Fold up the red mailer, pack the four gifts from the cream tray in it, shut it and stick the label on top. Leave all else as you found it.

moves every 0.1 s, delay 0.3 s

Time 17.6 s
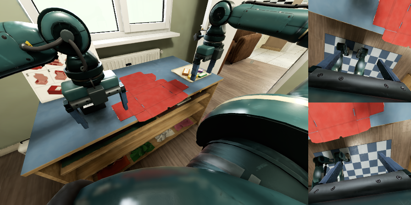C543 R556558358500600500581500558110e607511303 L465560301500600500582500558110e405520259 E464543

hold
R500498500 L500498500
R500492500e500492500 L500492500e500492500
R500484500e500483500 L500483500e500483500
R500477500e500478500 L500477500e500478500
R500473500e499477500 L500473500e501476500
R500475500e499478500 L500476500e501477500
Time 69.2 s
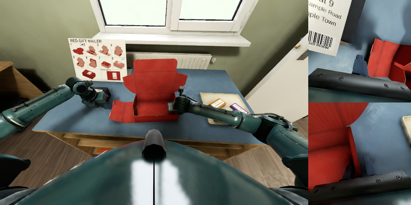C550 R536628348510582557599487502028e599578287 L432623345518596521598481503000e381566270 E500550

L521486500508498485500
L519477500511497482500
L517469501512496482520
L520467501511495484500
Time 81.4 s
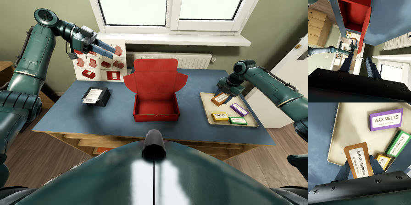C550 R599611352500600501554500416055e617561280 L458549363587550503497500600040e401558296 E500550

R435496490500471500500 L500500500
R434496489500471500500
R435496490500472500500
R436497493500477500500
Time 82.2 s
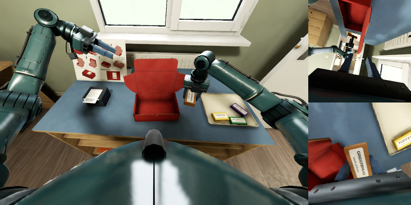C550 R544606345501600500597499475055e598565295 L458549363587550503497500600040e401558297 E500550

R438502498500488500500
R438502499500489501500
R441504499500490501500
R452514499500493500500
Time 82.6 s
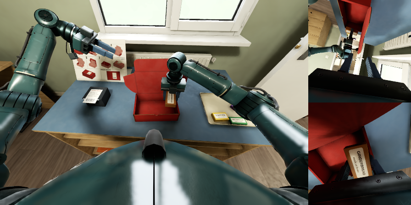C550 R517607344500600500600500493055e578566304 L458549363587550503497500600040e401558296 E500550

R464525499
R481532500
R495535500
R501534500
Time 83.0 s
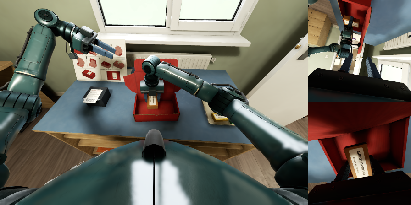C550 R497611344501600499600499504055e563566307 L458549363587550503497500600040e401558296 E500550

R501533500
R500524500
R500514501
R500506500
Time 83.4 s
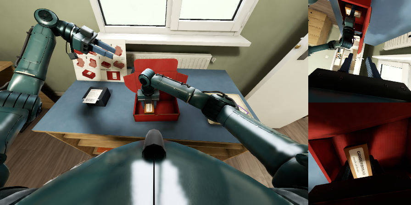C550 R494626344500600500600500504055e557571304 L458549363587550503497500600040e401558296 E500550

hold
hold
R501501500500500500515
Re502497502
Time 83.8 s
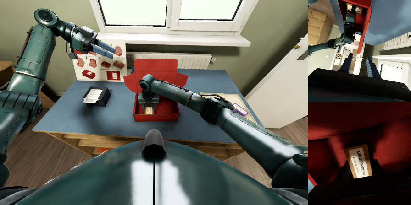C550 R494631344500600500600500503055e557574303 L458549363587550503497500600040e401558296 E500550

hold
R500499500
R500495500
R500474500
R502454500
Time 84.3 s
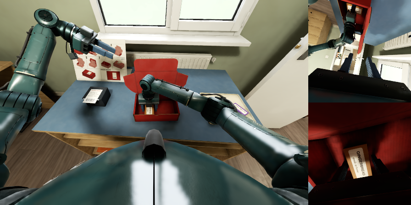C550 R494631344500600500600500504070e557573303 L458549363587550503497500600040e401558296 E500550

R515453500
R530465501500498500500
R547478501500497500500
R559488501500497500500
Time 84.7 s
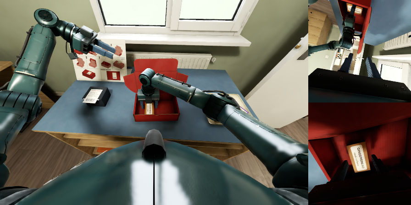C550 R495621344500600500600500503070e559570305 L458549363587550503497500600040e401558296 E500550

R564493501499497500500e554495488
R564493501499496499500
R564492501500496499500
R563493501500496500500
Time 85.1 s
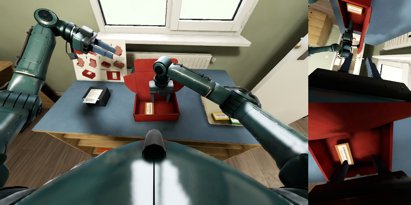C550 R517609344499600501600501507070e582566303 L458549363587550503497500600040e401558296 E500550

R564495501499496500500
R563496501499495499500
R564498501500493499500
R564500501500491500500
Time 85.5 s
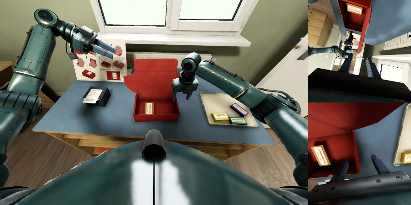C550 R545606345499600500599501514070e602563293 L458549363587550503497500600040e401558296 E500550

R564501500499491500500e529486475
R563502501500491500500
R564501501500490500500
R563501500500490500500
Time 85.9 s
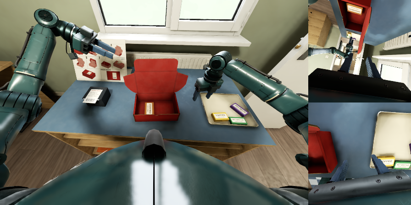C550 R570605345500600500597500523070e613560285 L458549363587550503497500600040e401558296 E500550

R563501501500490499500
R562502501500491499500
R555505501500494500500
R548508501500497500500
